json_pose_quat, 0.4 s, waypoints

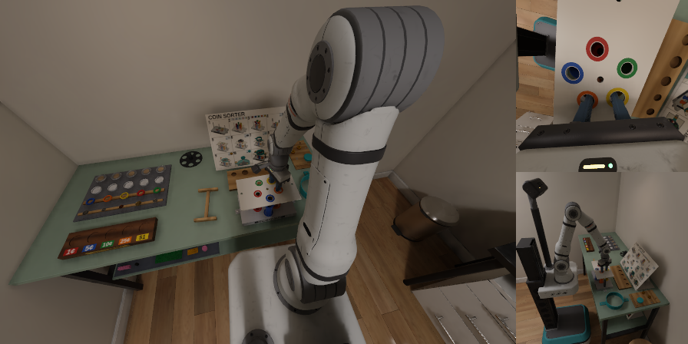R 403 10 155, -1 0 -100, 93 38 -1, 34. Base. Camera -1 139 748, 63 -9 -77, -14 -99 0
{"arm": {"position": [0.403, 0.010, 0.155], "rotation": [0.002, -0.559, -0.829, 0.002], "gripper": 0.034}, "base": [0.000, 0.000, 0.000]}

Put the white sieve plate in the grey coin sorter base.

{"arm": {"position": [0.404, 0.011, 0.153], "rotation": [0.003, -0.558, -0.830, 0.002], "gripper": 0.028}}
